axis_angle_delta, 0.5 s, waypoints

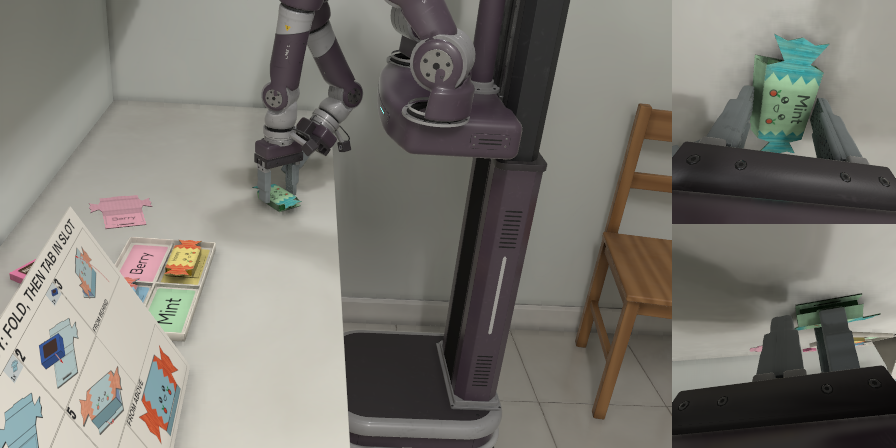R 342 -18 43, 55 46 -70, -64 77 1, 0. L 363 71 27, -1 0 -100, 78 62 -1, 60. Base. Camera 310 1531 712, -5 -89 -46, -100 2 7

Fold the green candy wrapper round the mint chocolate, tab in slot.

right position: 0.0 0.0 0.0; rotation: 0.08 -0.42 0.90 0.5
left position: 0.0 0.0 -0.3; rotation: 0.17 -0.85 -0.50 0.5; gripper: 5.7
base: 0.0 0.0 0.0
